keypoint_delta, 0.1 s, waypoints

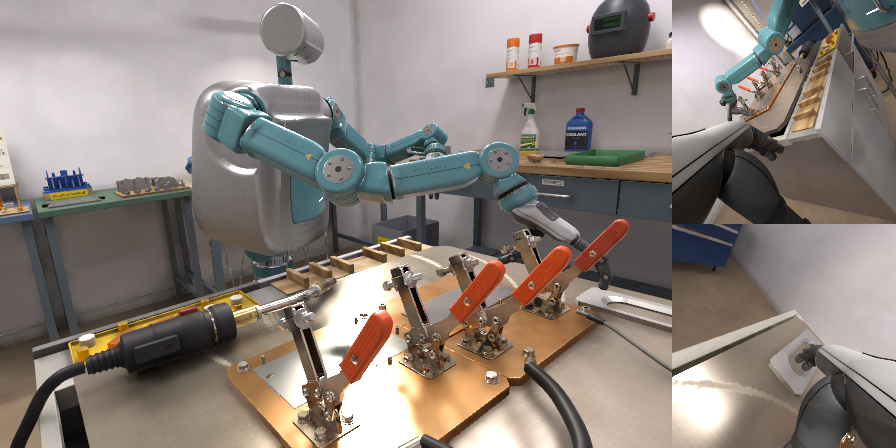R 363 292 691, -3 100 2, 74 4 -67, 96, tips 15 -36 107, 21 129 108, 4 130 109. L 287 244 1279, -3 98 -17, 16 17 97, 96, tips 15 12 123, 21 -106 124, 4 -106 125. Base. Camera 1119, -1 24 97, 100 6 0

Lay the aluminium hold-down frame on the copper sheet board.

R511507484507502495500498501t500500500m500501499 L500501500500499500500499500 B500500500
